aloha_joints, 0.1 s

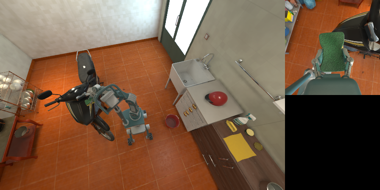R joints -62 -4 91 32 64 129, 151 454 483, -20 65 -74, 96 29 0, 46. Base. Camera -438 0 1493, 46 -11 -88, -23 -97 0
[-1.087, -0.078, 1.592, 0.558, 1.117, 2.245, 0.66, 0.000, 0.000, 0.000]

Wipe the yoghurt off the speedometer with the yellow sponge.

[-1.086, -0.079, 1.593, 0.558, 1.118, 2.245, 0.64, 0.058, 0.022, 0.016]
